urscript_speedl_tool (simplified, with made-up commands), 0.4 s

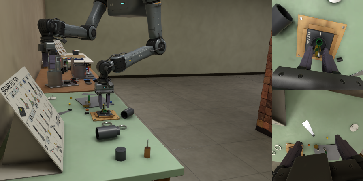R -466 178 1281, 0 100 0, -61 0 79, 94. L -161 381 1234, 0 100 1, -95 0 -31, 29. Base. Camera 438, 1 23 97, 100 -3 0

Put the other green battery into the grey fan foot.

right: speedl(in_tool([0.000, 0.000, 0.000, 0.00, 0.00, 0.00]), a=5)
right: rq_move(0)
left: speedl(in_tool([-0.001, 0.001, -0.059, 0.00, 0.00, 0.00]), a=5)
left: rq_move(177)
set_base([0.000, 0.000, 0.000])
